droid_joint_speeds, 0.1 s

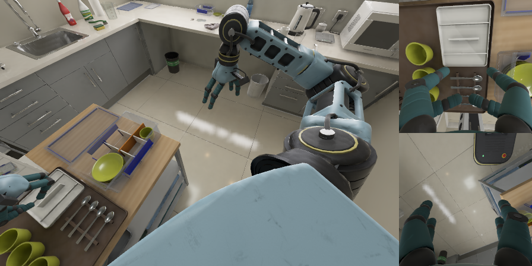R joints 62 75 -45 118 -88 109 130, 399 -331 231, 0 0 -100, 0 100 0, 112, tips 19 -66 131, 19 66 131, -19 66 131, -19 -66 131. L joints 67 74 -69 115 -102 93 -22, 430 338 132, 4 9 -100, 48 -88 -6, 64, tips 19 45 131, 19 -36 131, -19 -13 105, -19 13 106. Torso joints 710. Base. Camera 112 -39 577, 46 -31 -83, -55 -83 0

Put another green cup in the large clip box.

[0.00, 0.00, 0.00, 0.00, 0.00, 0.00, 0.00, 0.00, 0.000, 0.000, 0.000, 0.000, 0.000, 0.000, 0.000, 0.000, 0.000, 0.000, 0.000, 0.000, -0.17, 0.43, -0.02, 0.03, -0.09, -0.20, 0.65, 0.43, 0.000, 0.000, 0.000, 0.000, 0.000, 0.000, 0.000, 0.000, 0.000, 0.000, 0.000, 0.000, 0.000, 0.000, 0.000, 0.00]
